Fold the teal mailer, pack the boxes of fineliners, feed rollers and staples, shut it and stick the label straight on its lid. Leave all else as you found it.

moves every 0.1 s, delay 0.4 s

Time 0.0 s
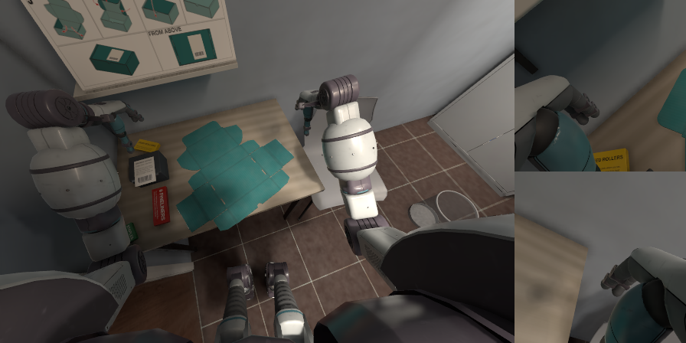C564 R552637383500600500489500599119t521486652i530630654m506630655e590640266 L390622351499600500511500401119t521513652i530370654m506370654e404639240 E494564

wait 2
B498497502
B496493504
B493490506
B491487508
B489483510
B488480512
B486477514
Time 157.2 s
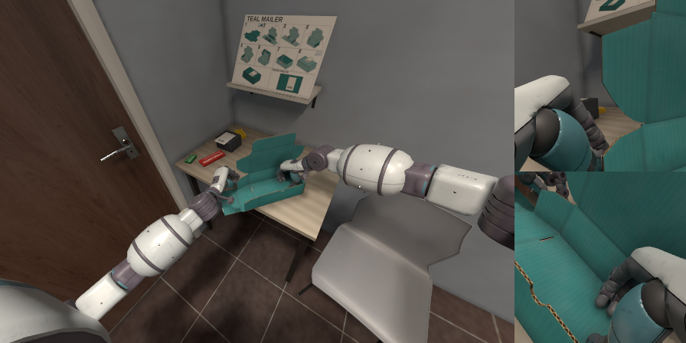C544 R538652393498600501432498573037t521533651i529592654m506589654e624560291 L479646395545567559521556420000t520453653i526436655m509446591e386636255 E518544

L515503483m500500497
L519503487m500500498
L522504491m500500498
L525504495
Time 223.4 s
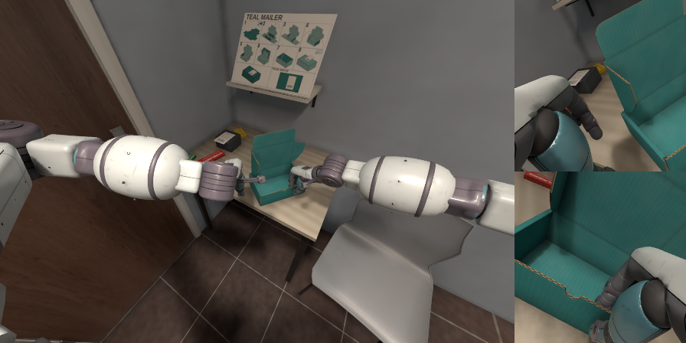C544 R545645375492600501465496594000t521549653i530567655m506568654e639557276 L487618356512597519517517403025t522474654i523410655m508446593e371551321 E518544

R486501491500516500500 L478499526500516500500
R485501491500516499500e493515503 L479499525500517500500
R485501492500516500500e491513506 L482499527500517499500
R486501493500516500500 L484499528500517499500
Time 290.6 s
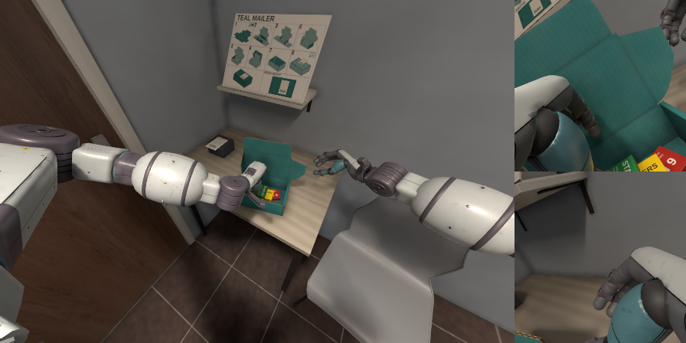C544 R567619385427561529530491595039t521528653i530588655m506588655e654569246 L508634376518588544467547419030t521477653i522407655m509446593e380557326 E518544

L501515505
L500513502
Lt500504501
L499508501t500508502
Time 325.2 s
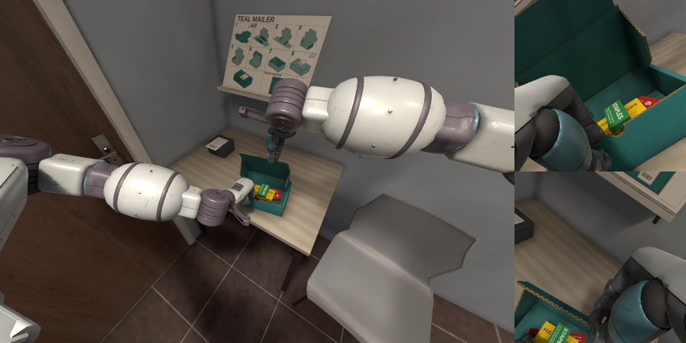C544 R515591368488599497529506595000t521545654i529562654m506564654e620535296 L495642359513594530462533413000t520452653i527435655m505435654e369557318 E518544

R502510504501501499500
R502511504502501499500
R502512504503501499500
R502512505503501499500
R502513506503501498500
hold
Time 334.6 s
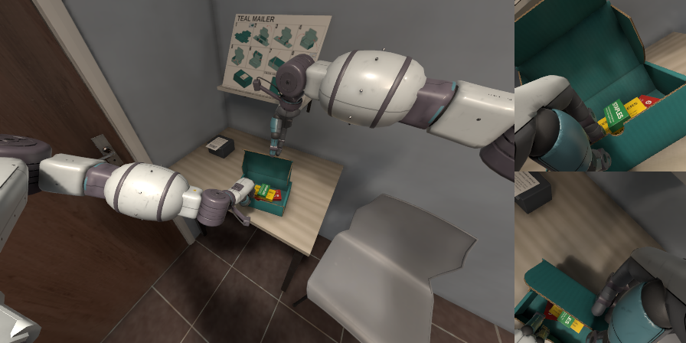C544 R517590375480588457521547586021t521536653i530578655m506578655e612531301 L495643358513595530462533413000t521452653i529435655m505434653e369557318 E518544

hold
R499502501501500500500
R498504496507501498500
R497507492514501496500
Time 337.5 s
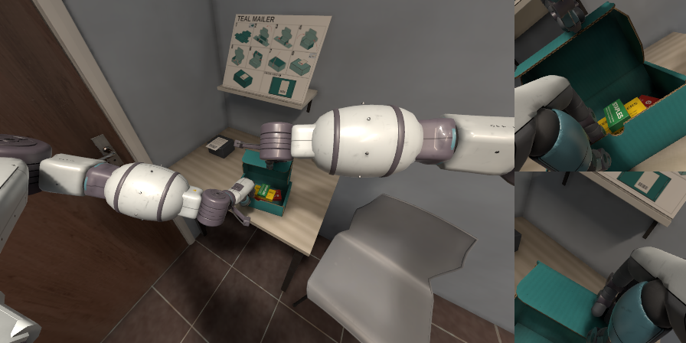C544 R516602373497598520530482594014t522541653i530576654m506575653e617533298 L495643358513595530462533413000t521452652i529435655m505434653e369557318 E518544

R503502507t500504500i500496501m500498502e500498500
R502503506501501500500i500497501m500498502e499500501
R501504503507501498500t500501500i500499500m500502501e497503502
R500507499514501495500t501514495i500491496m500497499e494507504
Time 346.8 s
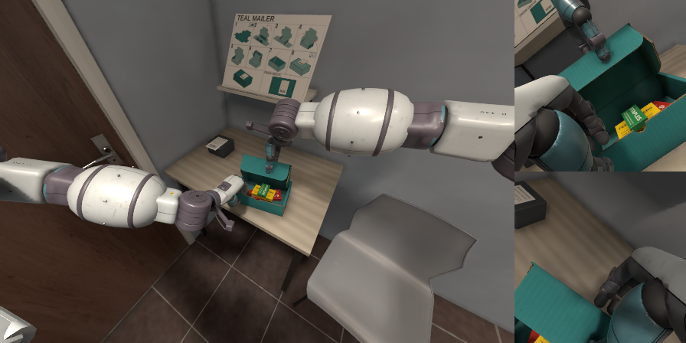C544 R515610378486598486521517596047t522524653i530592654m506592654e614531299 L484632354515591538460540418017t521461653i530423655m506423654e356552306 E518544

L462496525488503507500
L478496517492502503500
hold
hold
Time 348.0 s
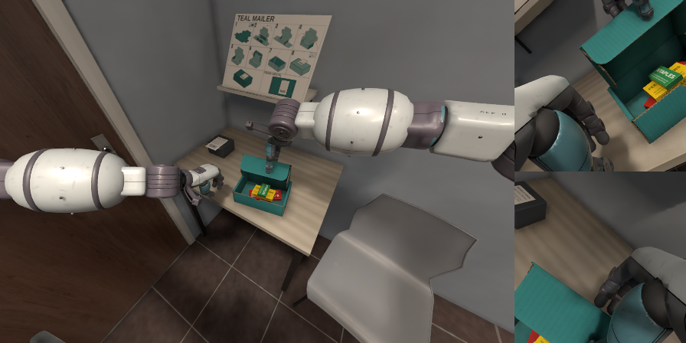C544 R515610378486598486521517596047t521524653i530592654m506592654e614531300 L459630362502598518453517414017t521461653i530423655m506423654e344542289 E518544

L509503531495506502500t500499500i499500500m500501500e519494527
Rt500502499 L511504530496506501500t500497499i500502499m500502499e523493529
L513504530496507501500t501492497i500506498m500503499
R500501500501500499500 L514504529496507501500t502485495i500511496m500506498
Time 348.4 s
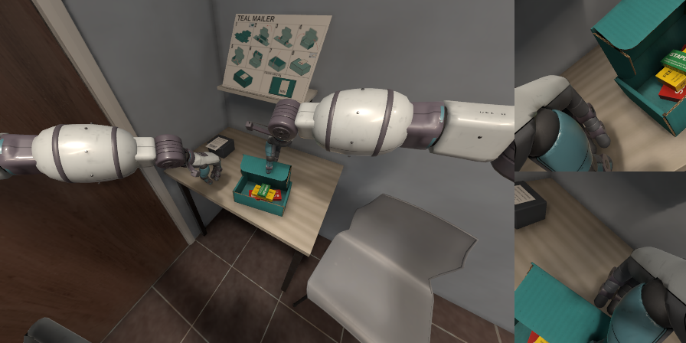C544 R515610378486598486521517596048t521524653i530592654m506592654e614531299 L456631379495600504443500418007t522456652i530429654m506428654e351539300 E518544

R499503497504501499500t500502500 L517505526496508501500t501488496i500508497m500504498
R498504495508501498500 L519506524497508500500t501494499i500504499m500501500
R498505493510502498500 L521506523497509499500t499509503i500494502m500494502
R497506492511502498500t500503500 L522506523498509499500i500494502m500494503e527501524
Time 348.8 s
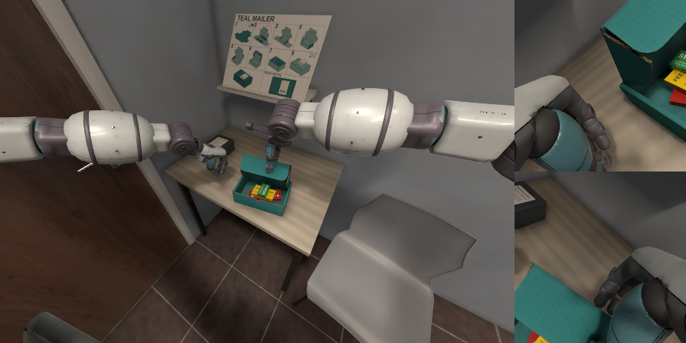C544 R515610378486598486521517596048t521524653i530592654m506592654e614531299 L459633390494600498437495423000t522451651i530433653m506430653e357537309 E518544

R497508490511501497500 L522506523498509500500
R496511489510501497500 L522507523498509500500
R496510489510501497500t501502501e499506501 L522506523497509499500
R496511489510501498500e498507501 L524507520497509498500
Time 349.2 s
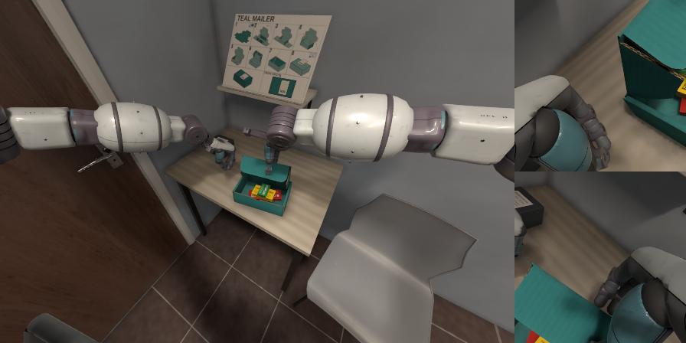C544 R514611377488599495523508597048t521524653i530592654m506592654e615531299 L467635400493600493428490431000t522449651i530433653m506433653e368538319 E518544

R496511489511501498500t501501501e498508501 L534509513497509493500
R496511490511501498500 L545511503497510488500
R497512490510501497500 L550513494497510485500
R496512490510501497500 L549512490497510485500e519533506
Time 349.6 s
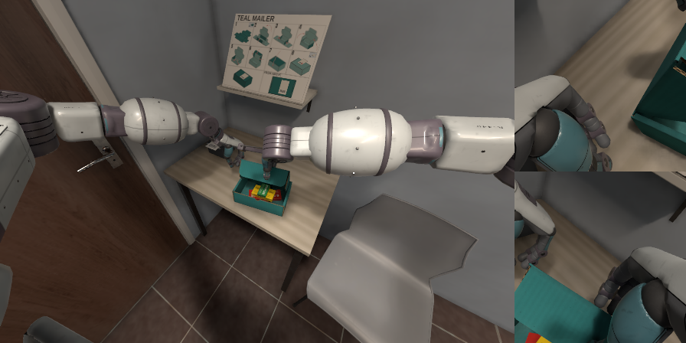C544 R513613373492599509524493597047t521525653i530592654m506592654e615534299 L476637408492599490420488442007t521456653i530428654m506428655e379540328 E518544

R496513490510502497500t500501499 L541509487496510489500e520524507
R496514491510501498500 L533506485495511495500
R497514492510501498500i500499500 L528503485495512499500
R498515492509501498500t501501500m500499500 L525504484496512501500
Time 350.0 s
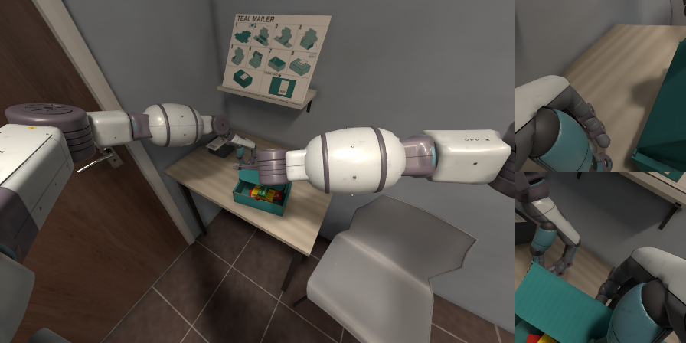C544 R512617369495597523525479594047t522525654i530592654m506592654e614538300 L493641410504599486411497454008t521456653i530428654m506428655e390550334 E518544

R498511495e494510503 L519503482496510501500
R499505498e496502502 L511502481497508501500
R500501500501500500500e498499501 L505501487
L501501495499502500500
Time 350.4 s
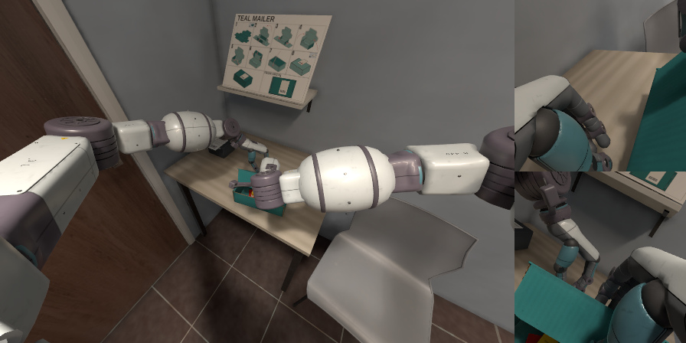C544 R511622366499593537526464590048t521524653i530592654m506593654e611545301 L509644403510597477404503471008t521456653i530428654m506428655e401558338 E518544

Rm500498500
Ri499498501
Rt500503500
hold
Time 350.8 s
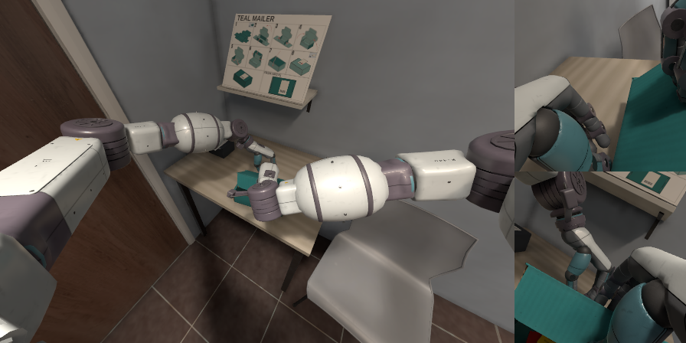C544 R510624365500591541526461588049t522523653i530592654m506593654e611545301 L514645397507596474402501479008t521456653i530428654m506428655e403559339 E518544

R499503500 L500500500
R499507498499500500500t500504499i500499499
R499510497
R499510498498500500500t500505499m501498500
R500509499497499501500i501499500
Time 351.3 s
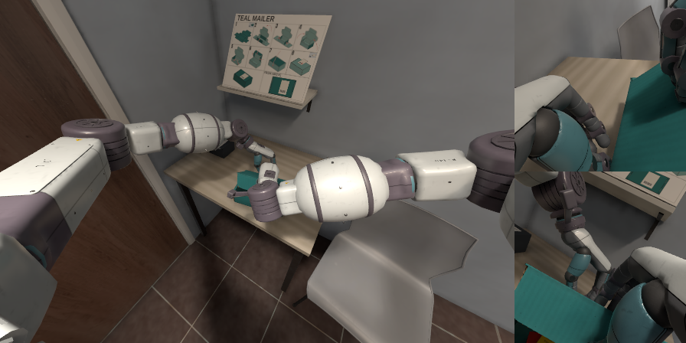C544 R510624365500591541526460588049t522523654i529592655m506592655e611545301 L513645397507596473402501480008t521456653i530428654m506428655e403559339 E518544

R500508500495499502500
R500508500494499502500
R499507500494500502500t500505500i500501500e501497500
R498507501492500502500
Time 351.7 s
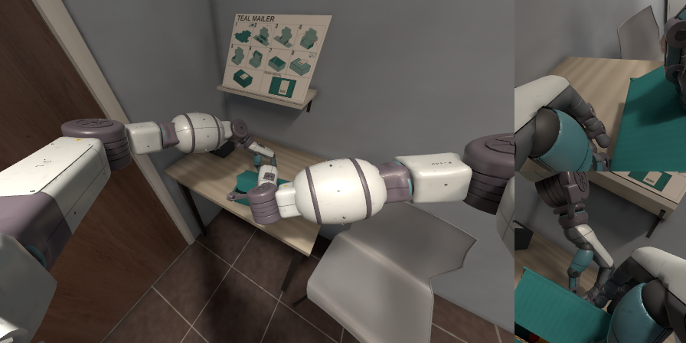C544 R510626364500592540526461589048t521523653i529591655m506592655e610547302 L513645397507596473402501480008t521456653i530428654m506428655e403559339 E518544

R496507502488499503500t500506500m499498500
R494507500485498504500
R494506497485498504500t500505499
R495506493486498504500m500497499e502495499
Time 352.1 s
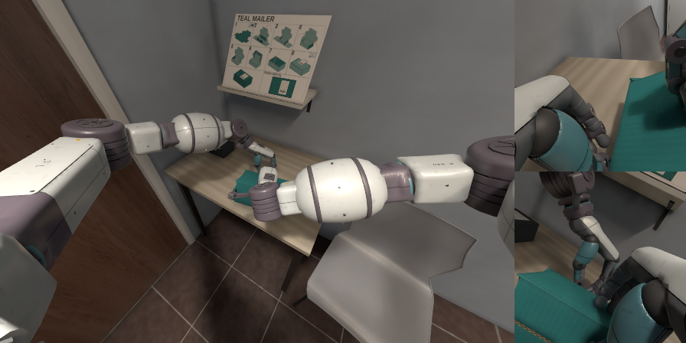C544 R510629363498594534525468591048t521523653i530591655m507592655e611547301 L513644397507596473402501480008t521456653i530428654m506428655e403559339 E518544

R495506489488499503500t500500499
R495506488491499503500t500496500
R494508487493499502500
R496508490495500502500t500497501
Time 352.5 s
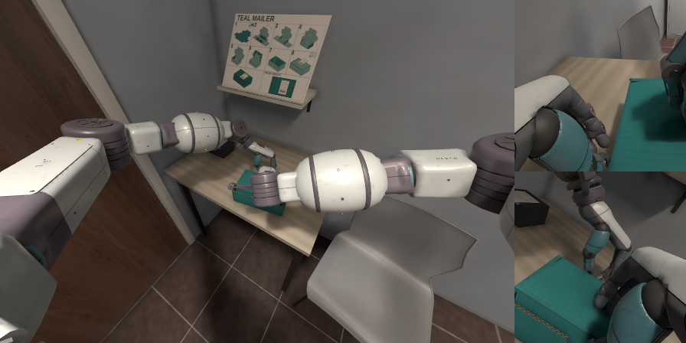C544 R508631362494598517525485596045t521527653i530592655m505593655e611546301 L513645397507596473402501480008t521456653i530428654m506428655e403559339 E518544

R497506493496500501500
R498505495
hold
Rm501499501
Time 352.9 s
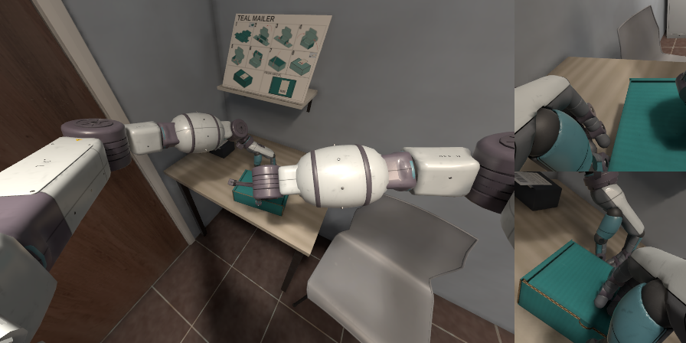C544 R505634356491600503523499597045t521526653i530592655m506591654e612546301 L513645397507596473402501480008t521456653i530428654m506428655e403559339 E518544

hold
Rm501499502
R500497499498499501500t500504500i500496500m500498501e502495499 L502494504t500504500i500496500m500496500
R501484501498498501500t500508500i500493500m500495501e505485498 L504484512t500507500i500493500m500492500
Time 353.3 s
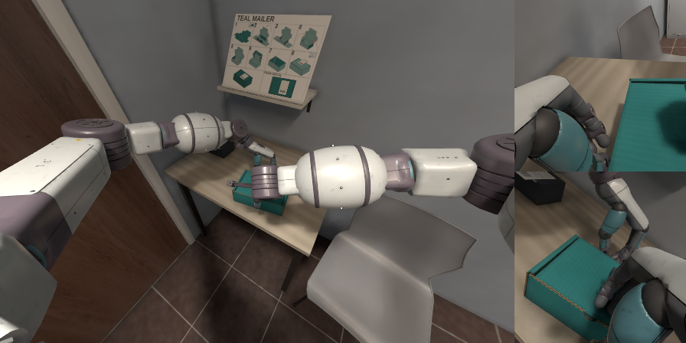C544 R504635355490600500523502597047t521524653i530592655m505592653e611547301 L513645397507596473402501480008t521456653i530428654m506428655e403559339 E518544

R507478507499494500500t500511500i500490500m500491500e510480495 L505473515t501509500i500491500m500491500
R515482513499488498500t500511500i500489500m500490500e515480491 L503467509e502482504
R520492516499483497500t500511500i500489500m500489500e517483489 L494468505502497499500
R521496518499482497500t500509500i500494500m500489500e516484489 L479472506506494496500
R520498518499482497500t500504500i500494500m500495500 L464484509509490493500t500501500m500499500
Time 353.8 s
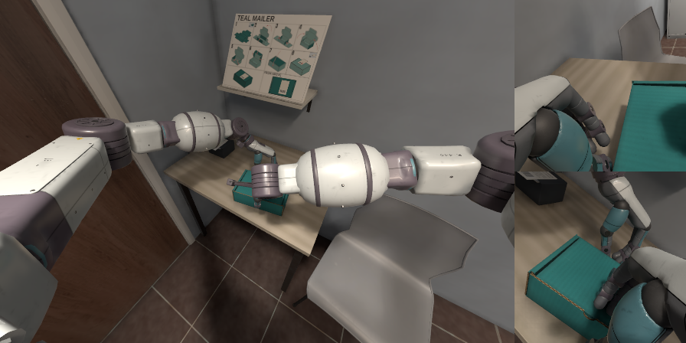C544 R505632354490600499522503598041t521528653i530588655m506590654e612544300 L514642399507596473402501480014t521459653i530425654m506425654e405558339 E518544

R519497519499482497500t500503500m500495500 L456494511510488490500
R520497519499482497500t500507498i500493498m500498499 L453502512511488489500e449508469
R521498519499482497500t500501500i500499500m500499500 L453506513512488490500e453509468
R521497519499481497500m500499500 L455505513512487490500e457510467
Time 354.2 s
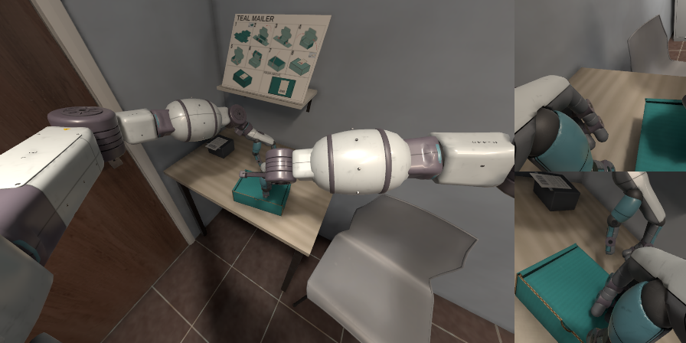C544 R511628360494600496502504600015t521541654i530576655m506577655e617537297 L511630403509597477403504476026t522465653i530418654m506419655e399552339 E518544

R521498518499481497500t500498501i500502501 L455506512512487490500e461512467
R521498518499482497500t500499500 L454506512512487490500
R520498518499483497500 L455507512511487490500
R518498516499484497500e500491499 L459506511510488491500
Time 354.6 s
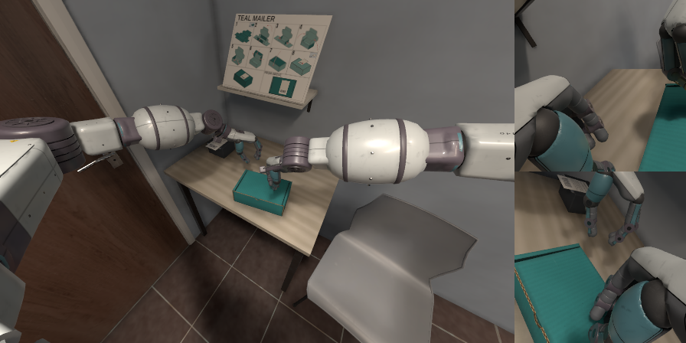C544 R520626368501600494476506597005t522546653i530570654m506572654e623531293 L495629408525597495410522463027t522466653i530418654m506418655e379553327 E518544

R515498514499486498500e498493500 L467505509509490493500e481518474
R513498512499488498500 L472504508508492494500e486519478
R512499510499490498500 L475504508507493494500e489523478
R508500506500494499500 L475506507507493494500e491527477
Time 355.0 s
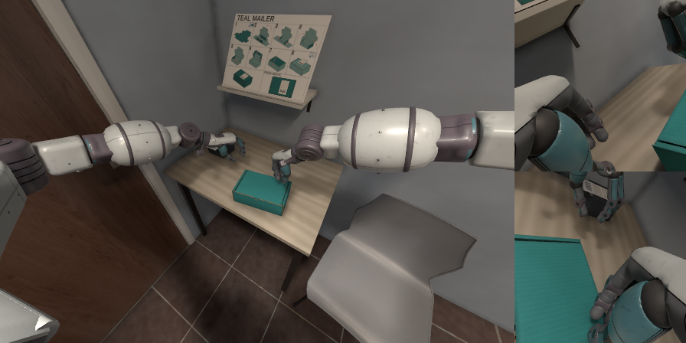C544 R529626375507600494452509588008t522544653i530572655m506572654e624526292 L477630414538591516422540452027t522466653i530418654m506418655e365559313 E518544

L476504507507493494500
L476505506507493495500
L477505506507493495500
L476504507507493494500
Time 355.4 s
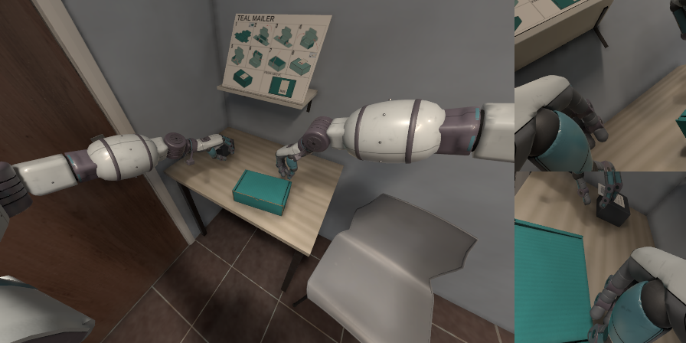C544 R534625380511599494438511578008t521544653i530572655m506572654e624525292 L465631418543585531433553448027t522466653i530418654m506418655e358567303 E518544

L476505507507493494500
L475505507507492494500
L470506509509490492500
L464507511511488490500
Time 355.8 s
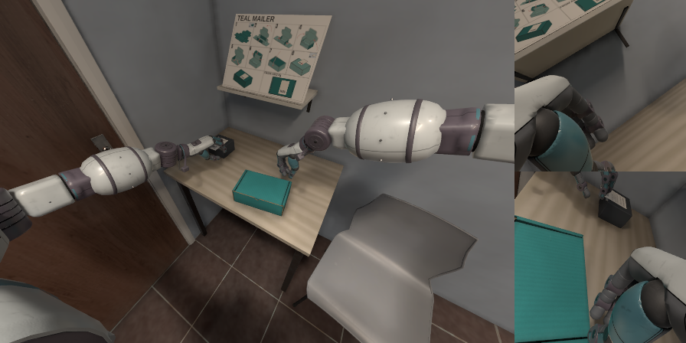C544 R535625381511599495436511576008t521544653i530572655m506572654e624525292 L455632422545578543442563448027t522466653i530418654m506418655e356579294 E518544

L461510514512488490500e542574468
L465512518511488491500e554572477
L483516522508491494500e557556495
L503518525e551536511
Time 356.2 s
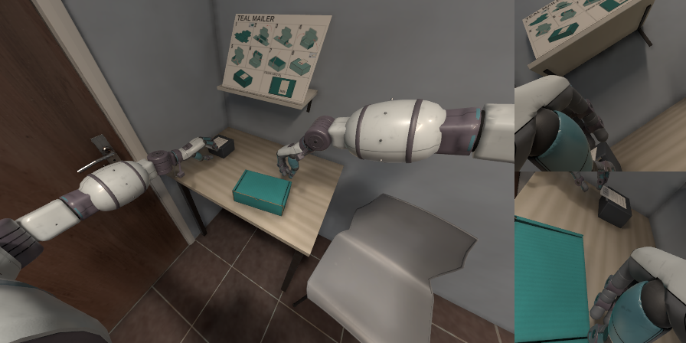C544 R535625381511599495437511577008t521544653i530572655m506572654e624525292 L444633426546568556454573449027t522466653i530418654m506418655e359596283 E518544

L512509519e534517514
L508505508500499499500e515507507
L502500501e503502501
hold
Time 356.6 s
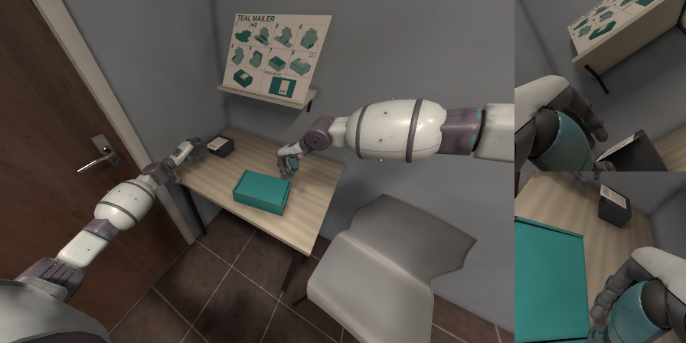C544 R535625381511599495437511577008t521544653i530572655m506572654e624525292 L430637433544554572471584454028t522466653i530418654m506418655e377622274 E518544

hold
hold
hold
L502501500
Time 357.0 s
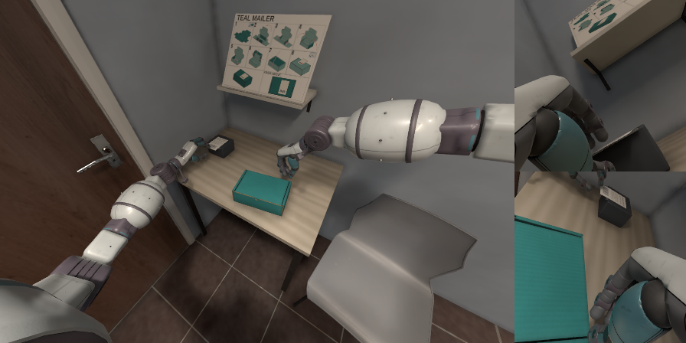C544 R535625381511599495437511577008t521544653i530572655m506572654e624525292 L432639438544553573473585455028t522466653i530418654m506418655e385626278 E518544

R500500499
hold
hold
hold
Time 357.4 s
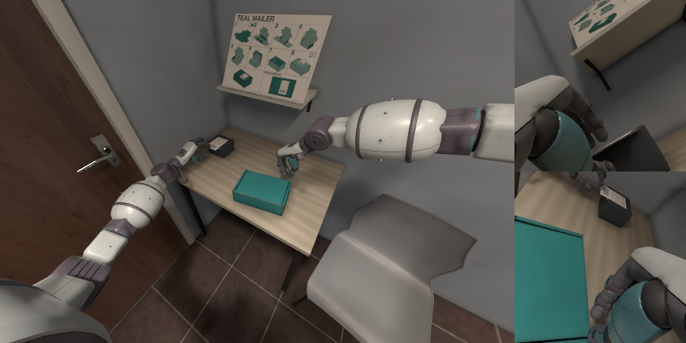C544 R535625381511599495437511577008t521544653i530572655m506572654e624525292 L433639438543553573473585455028t522466653i530418654m506418655e385626278 E518544

L503500505
L507499510e509501510
L510499512e513502512
L510499512e513502512
L509499511e511500512
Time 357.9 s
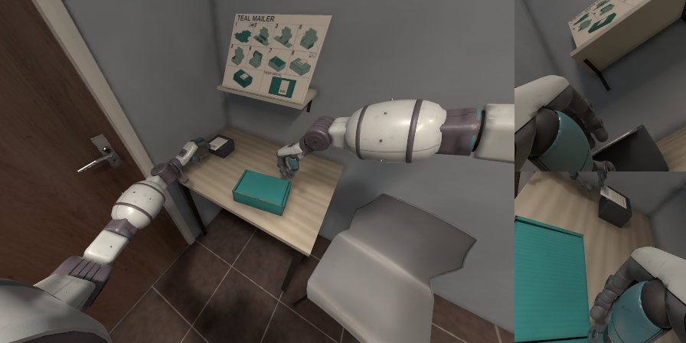C544 R535625381511599495437511577008t521544653i530572655m506572654e624525292 L433639438543553573473585455028t522466653i530418654m506418655e386627278 E518544

L509498511500501500500e509499511
hold
L502500503
hold
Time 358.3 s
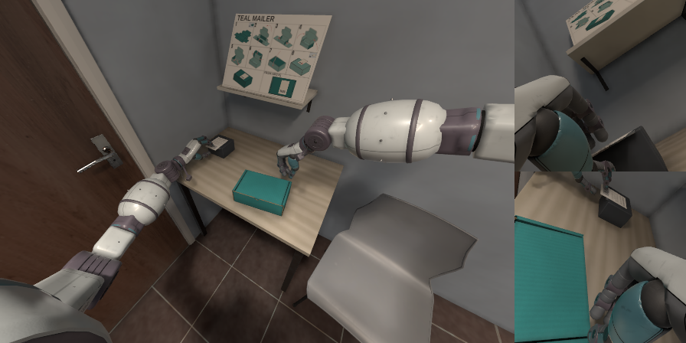C544 R535625381511599495437511577008t521544653i530572655m506572654e624525292 L436639442544553573473585455028t522466653i530418654m506418655e390627282 E518544

L500499500
hold
hold
L499500500
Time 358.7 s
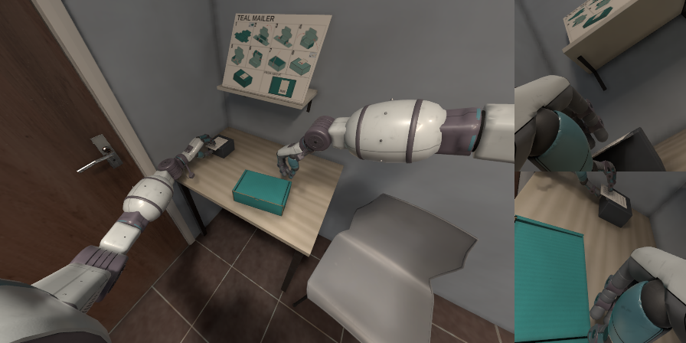C544 R535625381511599495437511577008t521544653i530572655m506572654e624525292 L439638445544553573472585455028t522466653i530418654m506418655e392627285 E518544

hold
L499500499
hold
hold
hold
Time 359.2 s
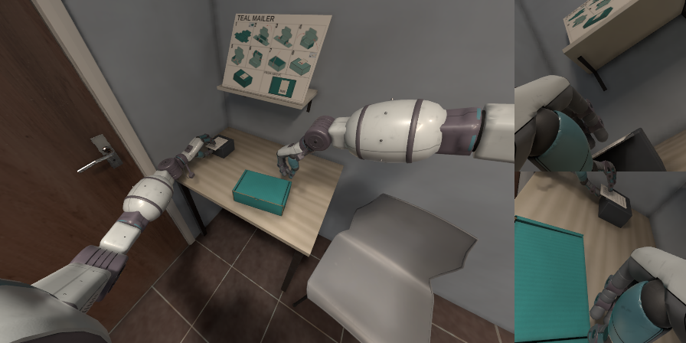C544 R535625381511599495437511577008t521544653i530572655m506572654e624525292 L439638445544553573472585455028t522466653i530418654m506418655e392627285 E518544

Lt500497500i500503500m500504500
Lt500496500i500505500m500505500
Lm500505500
Lt500497500i500505500m500505500
Lt500497500i500505500m500505500
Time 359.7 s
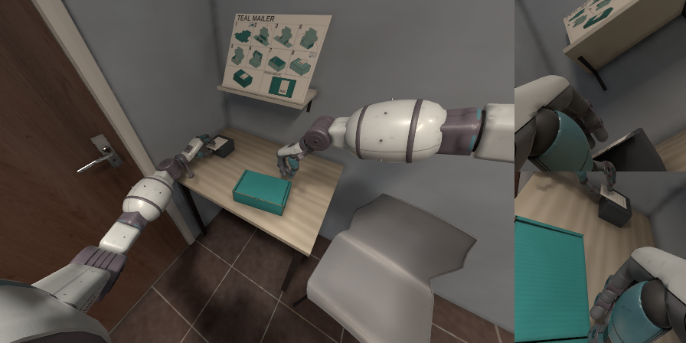C544 R535625381511599495437511577008t521544653i530572655m506572654e624525292 L438638445544553573472585455027t522466653i530418654m506418655e392627285 E518544

Lt500497500i500505500m500505500
Lt499497500i500505500m500506500
Lt499497500i500505500m500506500
Lt500497501i500505500m500506500
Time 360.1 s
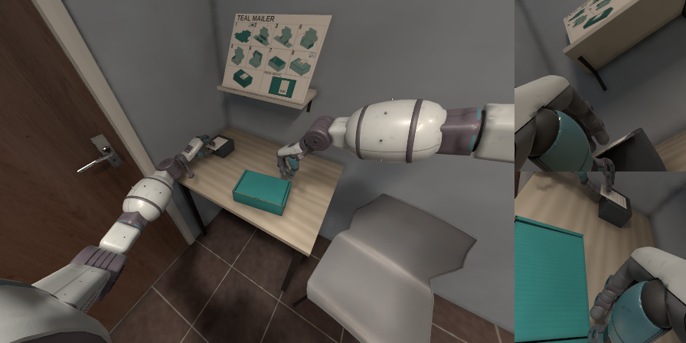C544 R535625381511599495437511577008t521544653i530572655m506572654e624525292 L438638445544553573472585455017t522462653i530424655m506424655e392627285 E518544

Lt500496500i500506500m500500499
Lt500495500
Lt500494500i500500499
Li500500499
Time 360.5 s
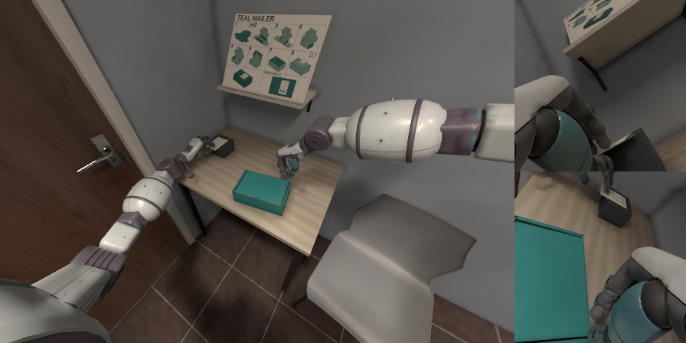C544 R535625381511599495437511577008t521544653i530572655m506572654e624525292 L438638445544553573472585455008t521458653i530430655m506430655e392627285 E518544

L500501501t500497499i500506498m500501500
Lt500494497i499511497m500503499
Lt500494497
Lt501493497
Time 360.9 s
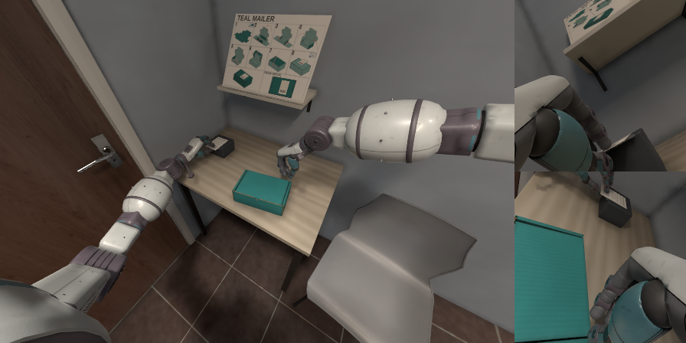C544 R535625381511599495437511577008t521544653i530572655m506572654e624525292 L438638445544553573472585455005t521455654i530431655m506429654e392627285 E518544

Lt501493498
Lt501492498i500509497m500502499
Lt501492498i500510497
Lt501491497
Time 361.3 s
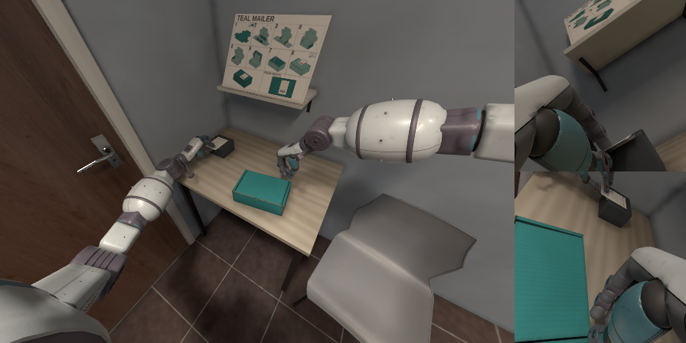C544 R535625381511599495437511577008t521544653i530572655m506572654e624525292 L438638445544552573473585455001t521453653i529433655m506431654e392627285 E518544

Lt501491497m500503499
hold
hold
hold
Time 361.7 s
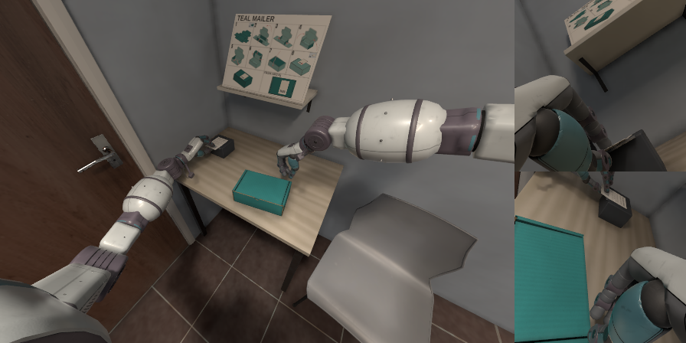C544 R535625381511599495437511577008t521544653i530572655m506572654e624525292 L438638445544552573473585456000t521453653i530433655m506431654e392627285 E518544

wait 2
L499496499
L498486497
L495474493i499511496
L492464487
L493459481e461479486
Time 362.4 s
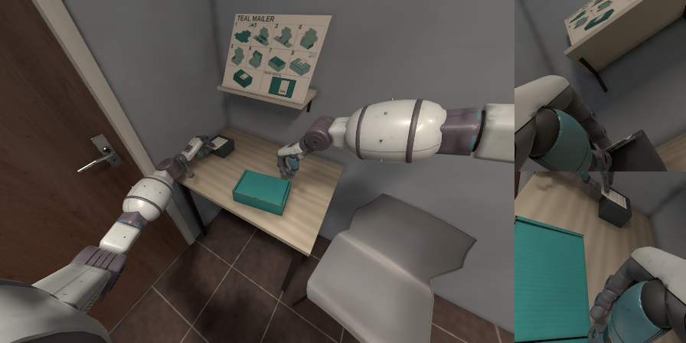C544 R535625381511599495437511577008t521544653i530572655m506572654e624525292 L438638445545552573473585456000t521452652i530433655m505432654e392627285 E518544

L498463477500499500500e462479483
L511474472500498498500e473489479
L523487468501498497500e486500476
L531497466501498497500e495509475
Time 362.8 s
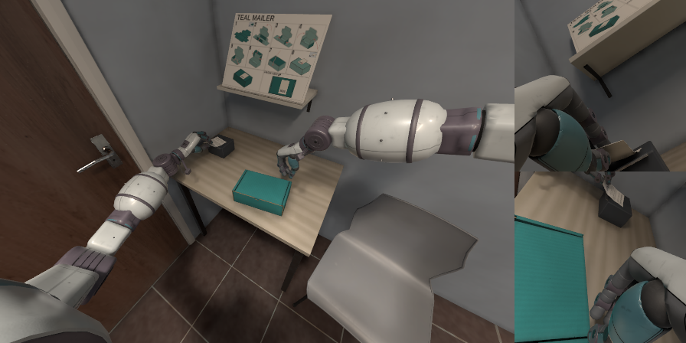C544 R535625381511599495437511577008t521544653i530572655m506572654e624525291 L437628442544553573473585455000t521451652i529436655m505433654e384623283 E518544

L533499467501498497500e501513477
L534501467500497497500
L534502467500497497500
L533502466501497497500
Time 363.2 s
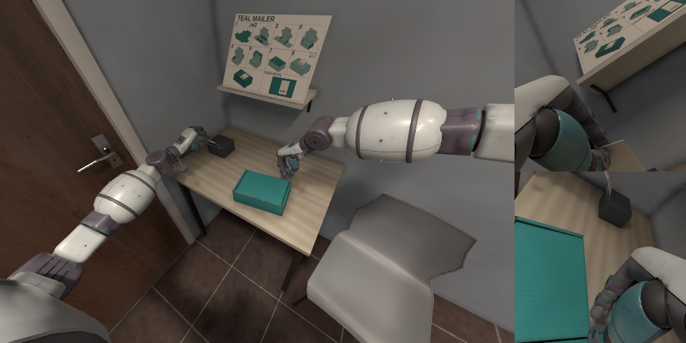C544 R535625381511599495437511577008t521544653i530572655m506572654e624525292 L440617431543552574475585454000t521451652i529436655m505432654e372617275 E518544

L533502466501498497500
L534501467501498497500
L534500467501497497500
R500500500 L534502466500497496500
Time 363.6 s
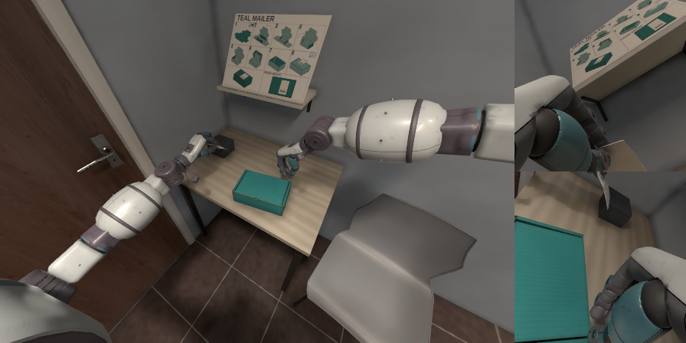C544 R535625381511599495437511577008t521544653i530572655m506572654e624525292 L454617418542550576481587454000t521451652i529436655m505432654e372622266 E518544

L534501466500498496500e519519479
L533502466500498497500
L534502466501497497500
L534502467501497497500e528522476
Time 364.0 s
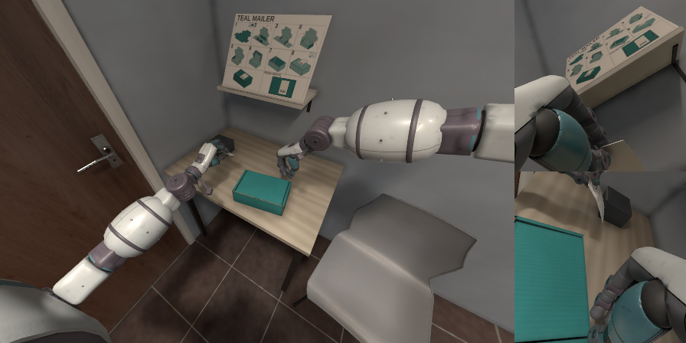C544 R535625381511599495437511577008t521544653i530572655m506572654e624525292 L467617404541547578486588454000t521451652i529436655m505432654e377628257 E518544

L534501467501497497500e531522475
L534501466500498497500e532521474
L534502466500498497500i500508497m501503499
L534501466501498497500
